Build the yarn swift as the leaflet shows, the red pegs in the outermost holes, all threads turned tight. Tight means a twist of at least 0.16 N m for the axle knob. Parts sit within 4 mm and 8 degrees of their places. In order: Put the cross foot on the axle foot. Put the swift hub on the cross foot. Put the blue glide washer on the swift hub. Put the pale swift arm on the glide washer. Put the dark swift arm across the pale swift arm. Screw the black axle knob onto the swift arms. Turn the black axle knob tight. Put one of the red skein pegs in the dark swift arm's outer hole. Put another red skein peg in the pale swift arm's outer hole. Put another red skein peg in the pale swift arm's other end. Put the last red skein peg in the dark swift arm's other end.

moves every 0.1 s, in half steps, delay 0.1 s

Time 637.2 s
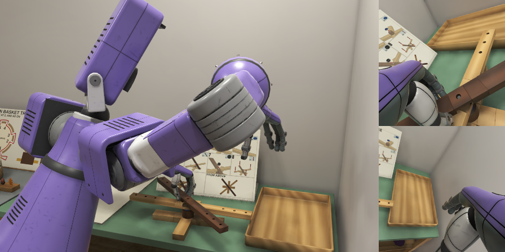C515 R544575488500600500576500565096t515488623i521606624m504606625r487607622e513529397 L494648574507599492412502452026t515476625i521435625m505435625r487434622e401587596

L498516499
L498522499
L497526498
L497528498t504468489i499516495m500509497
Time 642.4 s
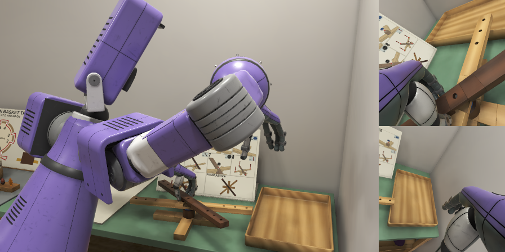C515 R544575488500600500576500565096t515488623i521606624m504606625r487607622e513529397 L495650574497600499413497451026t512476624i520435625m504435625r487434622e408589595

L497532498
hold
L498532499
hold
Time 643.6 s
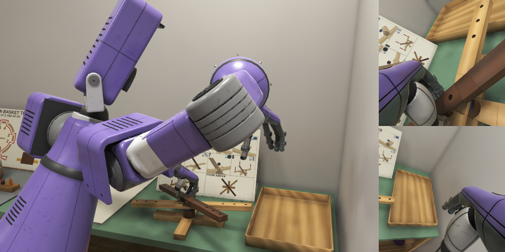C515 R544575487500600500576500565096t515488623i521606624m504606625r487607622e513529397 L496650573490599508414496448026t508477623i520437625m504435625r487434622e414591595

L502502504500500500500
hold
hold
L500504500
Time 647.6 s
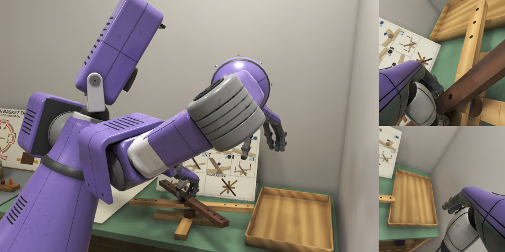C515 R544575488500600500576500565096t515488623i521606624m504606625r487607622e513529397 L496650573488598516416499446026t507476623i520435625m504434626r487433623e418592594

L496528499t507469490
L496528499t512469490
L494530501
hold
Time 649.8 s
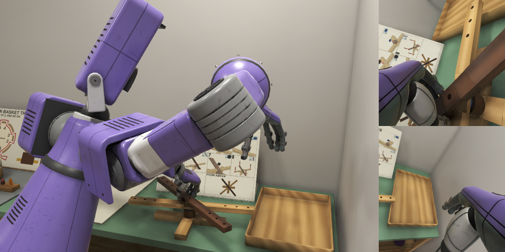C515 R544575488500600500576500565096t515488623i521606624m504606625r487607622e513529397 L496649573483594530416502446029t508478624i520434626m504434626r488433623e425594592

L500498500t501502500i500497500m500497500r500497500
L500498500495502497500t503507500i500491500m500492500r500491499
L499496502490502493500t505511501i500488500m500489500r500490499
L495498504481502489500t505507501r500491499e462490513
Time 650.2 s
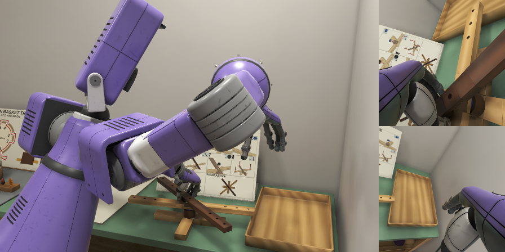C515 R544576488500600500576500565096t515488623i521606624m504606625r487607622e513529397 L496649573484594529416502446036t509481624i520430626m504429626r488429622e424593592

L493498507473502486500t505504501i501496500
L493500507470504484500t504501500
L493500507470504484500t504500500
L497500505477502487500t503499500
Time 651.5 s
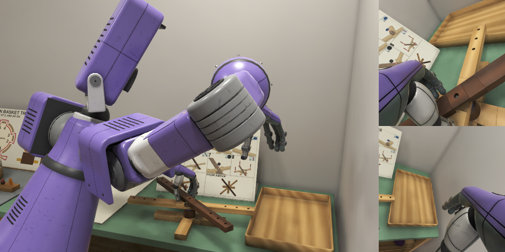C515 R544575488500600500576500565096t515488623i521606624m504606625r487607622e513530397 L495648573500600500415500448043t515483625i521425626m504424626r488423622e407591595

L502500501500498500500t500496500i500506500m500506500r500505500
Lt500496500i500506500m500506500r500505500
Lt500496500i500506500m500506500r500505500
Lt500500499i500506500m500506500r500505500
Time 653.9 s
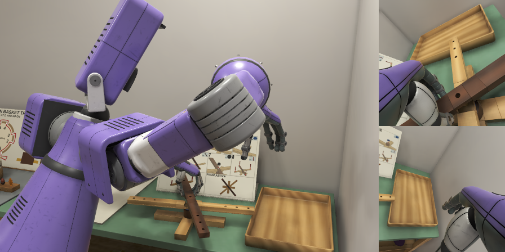C515 R544576488500600500576500565096t515488623i521606624m504606625r487607622e513529397 L499646575500600500400500491026t516476624i521435626m504435625r488436621e404585596

L510498500498536499500
L507498500498530499500t499471490i499517494r500504499
L506498499500522500500
L504500498500516500500e509492501
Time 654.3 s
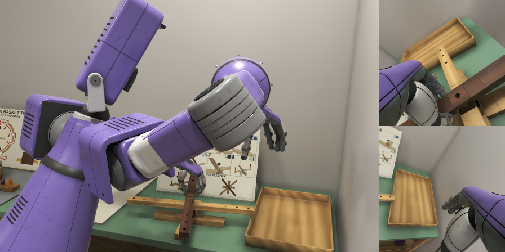C515 R544576488500600500576500565096t515488623i521606624m504606625r487607622e513529397 L501646575501600500401501516026t516476624i521435626m504435625r488436621e406583597

hold
hold
L500500500
hold
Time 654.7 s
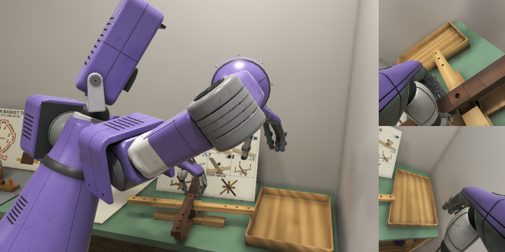C515 R544576488500600500576500565096t515488623i521606624m504606625r487607622e513529397 L501646575501600500403501523026t515476624i521435626m504435625r487436622e407582597

hold
L497500501494500501500
L497502501491500503500
L497504501492500502500
L498504499
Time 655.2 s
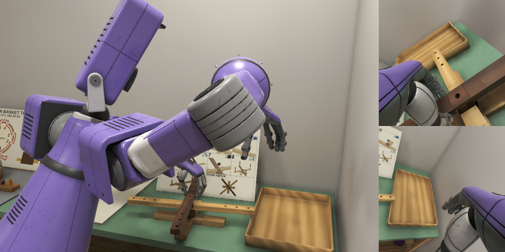C515 R544576488500600500576500565096t515488623i521606624m504606625r487607622e513529397 L501646575499600496403500523026t515476624i521435626m504435625r487436622e407582597

L500506500
L500508500
L500510500
L500510500
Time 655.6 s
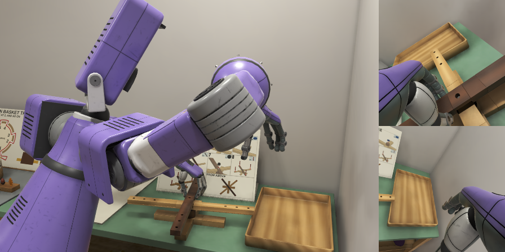C515 R544576488500600500576500565096t515488623i521606624m504606625r487607622e513529397 L501648574500600495403501523026t515476624i521435626m504435625r487436622e407583597

L500510500
L500508500
L500508500
L500508500r501505498
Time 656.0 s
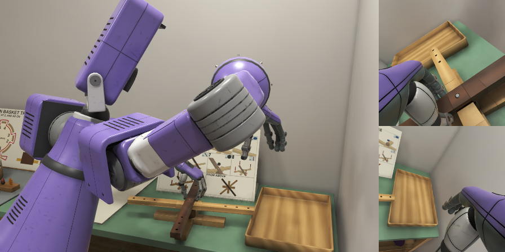C515 R544576488500600500576500565096t515488623i521606624m504606625r487607622e513529397 L501650575500600495403501523026t515476624i521435626m504435625r487436622e407584597

L500510500
L500510500
L500510500
L500508500
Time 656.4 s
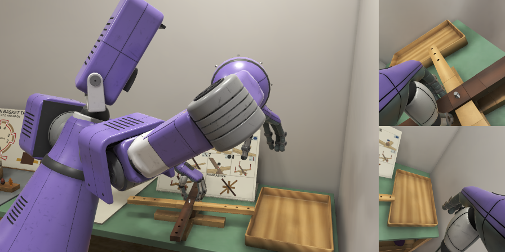C515 R544576488500600500576500565096t515488623i521606624m504606625r487607622e513529397 L501652575500600495403501523026t515476624i521435626m504435625r488436621e407585596

hold
L498502499
hold
hold
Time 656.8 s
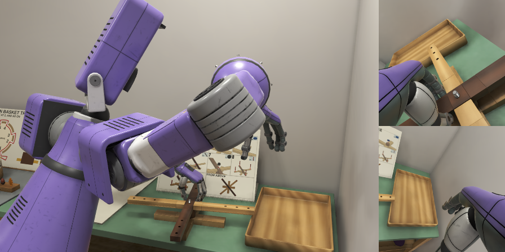C515 R544576488500600500576500565096t515488623i521606624m504606625r487607622e513529397 L501653574500600495403501523026t515476624i521435625m504435625r488436621e407586596

L497500501500496500500
L497500501500490500500
L494500501500482500500
L493500500500476500500
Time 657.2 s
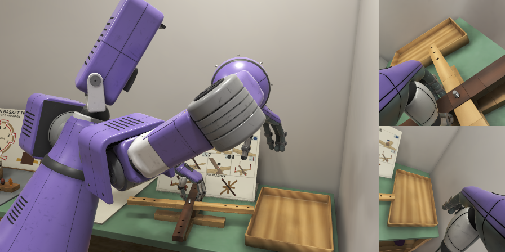C515 R544576488500600500576500565096t515488623i521606624m504606625r487607622e513529397 L501653575500600495402501518026t515476624i521435625m504435625r488435621e407586596

L492500502500470500500
L490500500500468500500
L490500500500466500500e491506499
L491500499500466500500
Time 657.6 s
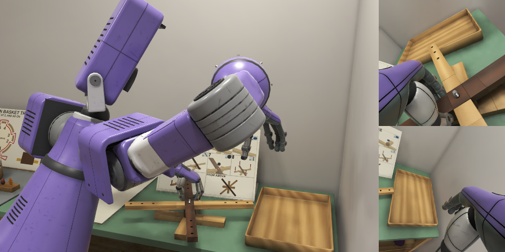C515 R544576488500600500576500565096t515488623i521606624m504606625r487607622e513529397 L499653575501600495400501497026t515476624i521435625m504435625r488435621e404587596

L491500499500466500500t499471490r500504499
L489500498499466502500
L491500496500466500500
L492500497500468500500
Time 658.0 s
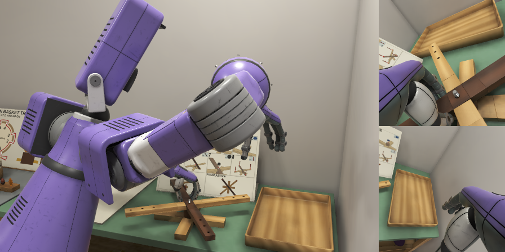C515 R544576488500600500576500565096t515488623i521606624m504606625r487607622e513530397 L497653575502600496404501472026t515476624i521435626m504435625r488435621e402590596

L492500497500472500500
L494500498500476500500
L497500498500484500500
L497500498500490500500
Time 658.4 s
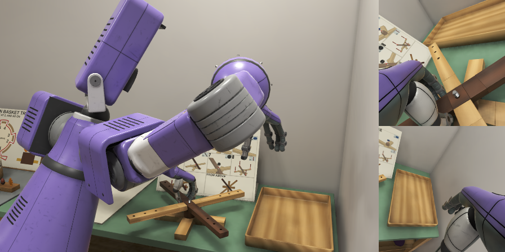C515 R544576488500600500576500565096t515488623i521606624m504606625r487607622e513530397 L495653574503600496411501454026t515476624i521435625m504435625r487435621e403593595

hold
hold
hold
Lt499485497i500509498m500504499r500503499
Lt501500500i500501500m500501500r500501500
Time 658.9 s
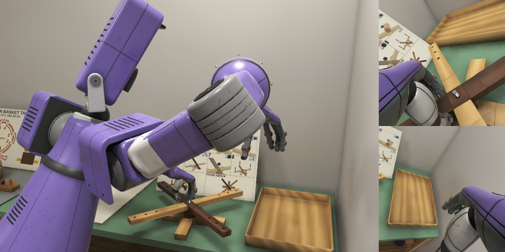C515 R544576488500600500576500565096t515488623i521606624m504606625r487607622e513530397 L495653574503600497413501451026t515476624i521435626m504435625r487435621e403593594

L500498500t500501500i500499500m500499500r500499500
Lt500501500i500498500m500498500r500498500
L500498500t499501500i500498500m500497500r500497500
L500496500t499502500i500497500m500497500r500496500
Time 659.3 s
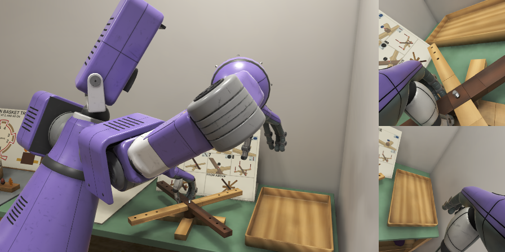C515 R544576488500600500576500565096t515488623i521606624m504606625r487607622e513530397 L495653574503600497413501451031t515479624i521432626m504433626r487434621e403593594

L500488500t500506500i500492500m500491500r500491500
L500482500t500507500i500490500m500490500r500489500
L500476500t500504500
L500476500
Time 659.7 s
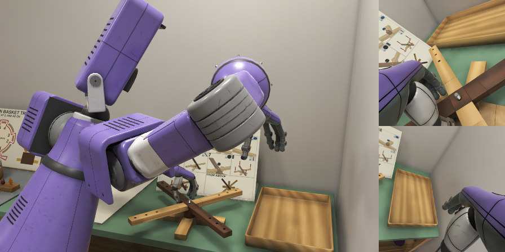C515 R544576488500600500576500565096t515488623i521606624m504606625r487607622e513530397 L495650574503600497413501451046t515485624i521424626m504423626r487423622e403592595

L500478500
L500482500e502484504
hold
hold
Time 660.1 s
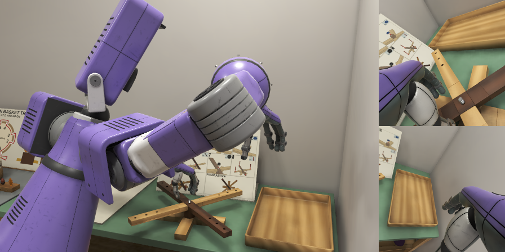C515 R544575488500600500576500565096t515488623i521606624m504606625r487607622e513529397 L495646574504600497413501451048t515485624i521422626m504422626r487421622e403590595

L500500500
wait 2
Lt500503501i500496501m500498500r500501500
Lt500511501i501488501m500491501r500513496
Lt500520500i502479500m501482501r502533477
Lt501521499i503479498m502477500r502536458
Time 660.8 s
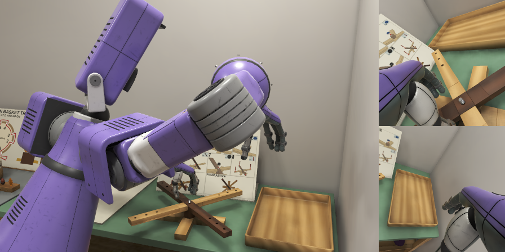C515 R544576488500600500576500565096t515488623i521606624m504606625r487607622e513529397 L495646574503600497413501451052t515487625i521419627m504420626r487422621e403589596

Lt500517498m502481499r500523455
Li501494498r500507472
Lr501501489
Lm500499499r501500494
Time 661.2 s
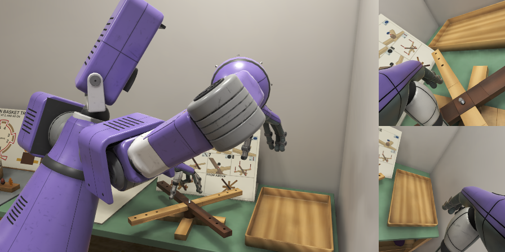C515 R544576488500600500576500565096t515488623i521606624m504606625r487607622e513529397 L495646574503600497413501451096t515511623i524396625m506394626r489461572e403589596

L496500502t500498501i500502501m500503500r501499496
L472500502500512500500t500492501i500507500m500508499
L443502505500526500500t500489501i500510500m500512500
L416504506502542501500t500487501i500510499m500512500
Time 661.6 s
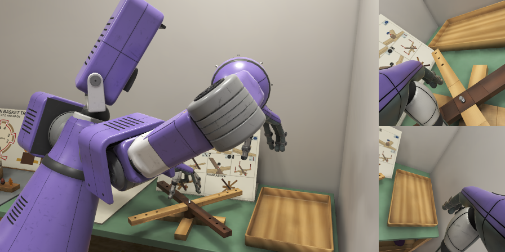C515 R545576488500600500576500565096t515488623i521606624m504606625r487607622e513529397 L493646574503600497411501454096t515510624i524400626m506397625r490460567e401589596

L401504507501554503500i500510499m500512500
L391504507501560503500i500511500m500512500
L389504509500562500500t500497498i500506500m500506500
L393504507500560500500t500492499i500504500m500505500
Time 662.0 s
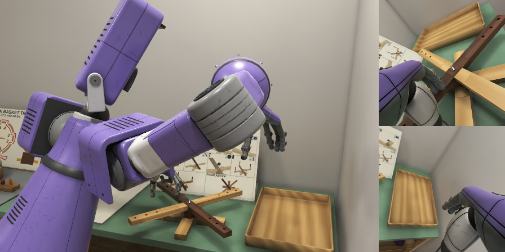C515 R544576488500600500576500565096t515488623i521606624m504606625r487607622e513530397 L473647575500600497401500488068t515496625i524414625m506413625r490460567e378581593

L399504509500556500500t500499500i500502500m500502500r500500499
L399504506499556502500t501489500i500508500m500508499r500500498
L396504506499558502500t500496500i500501500m500502500r500500499
L392504506500562500500t500492500i500503500m500503500
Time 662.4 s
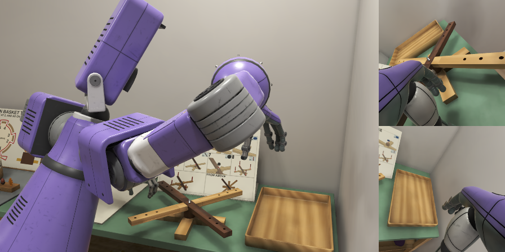C515 R544576488500600500576500565096t515488623i521606624m504606625r487607622e513530397 L451647577499600498404500529057t515491625i524420625m506419625r490460566e360573584

L387504505500564500500t500501500i500497500m500498500r500500501
L383504505500568500500m500498500
L380506505499568502500
L380506505499568502500e470492472
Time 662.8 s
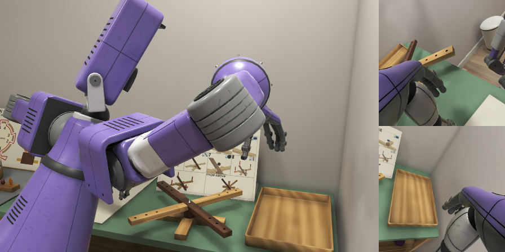C515 R544576488500600500576500565096t515488623i521606624m504606625r487607622e513529397 L428648578500600500427500568052t515487625i524420625m506420625r490460566e351568577

L381506503499566502500i500499500
L386508504500566500500
L398516500499558502500
L416520503501548503500
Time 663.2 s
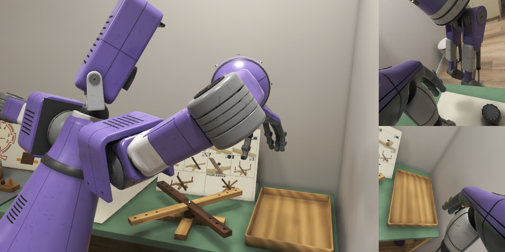C515 R544576488500600500576500565096t515488623i521606624m504606625r487607622e513529397 L404649578500600500465500594054t515488625i524419625m506419625r490460566e345565570

L443524502501532503500
L466522501499520502500
L486514500499510502500
hold
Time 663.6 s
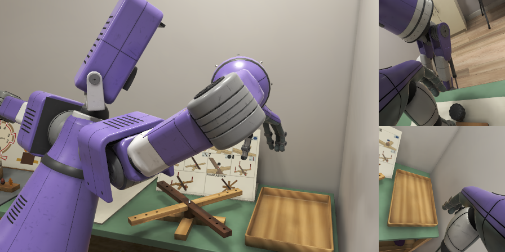C515 R544576488500600500576500565096t515488623i521606624m504606625r487607622e513529397 L391654578500600500491500600054t515488625i524419625m506419625r490460566e344564569

hold
L497510501t500498500i500502500m500501500
L496522502t500495500i500505500m500505500
L497532501
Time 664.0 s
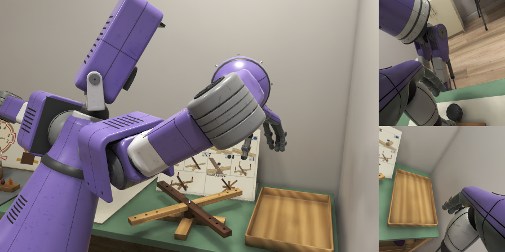C515 R544576488500600500576500565096t515488623i521606624m504606625r487607622e513529397 L390655578500600500492500600053t515487625i524419625m506419625r490460566e344565570

L500536500t500495500i500505500m500505500
L500532500t500496500i500505500m500505500
L500522500t500496500i500505500m500505500
L499512502t500496500i500505500m500505500
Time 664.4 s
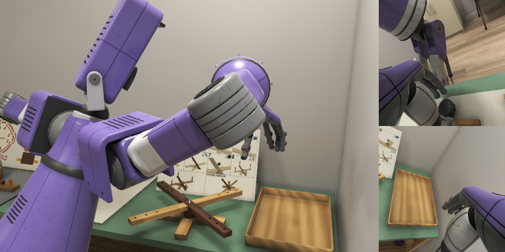C515 R544576488500600500576500565096t515488623i521606624m504606625r487607622e513529397 L390662578500600500492500600041t515482625i524426625m506425625r490460566e347566573

Lt500496500i500505500m500505500
Lt500495500i500505500m500504500
Lt499500500i500505500m500505500
Li500505500m500505500
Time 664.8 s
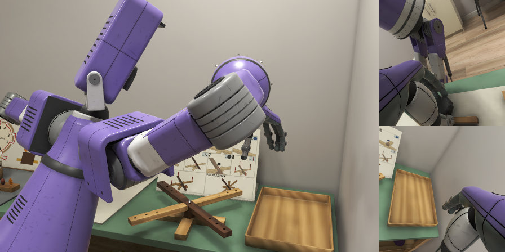C515 R544576488500600500576500565096t515488623i521606624m504606625r487607622e513529397 L390663579500600500492500600032t515479625i524432625m506431625r490460566e348567574

Lt500500499i501500500m500505500
Lt500494499i500501499m500501499
Lt501484497i499505498m500504498r500500498
L500500500t502474493i498511497m500509496r500500497
